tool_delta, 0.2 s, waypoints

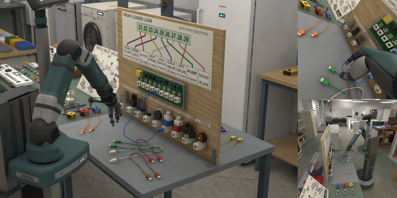R -175 868 2128, 4 100 -2, 38 0 93, 18, tips 16 24 125, 16 70 126, 6 44 75. Base. Camera 995, 0 33 94, 100 1 0

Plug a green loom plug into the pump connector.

R503500511499500500501t500500500i500500500m500501500 B500500500
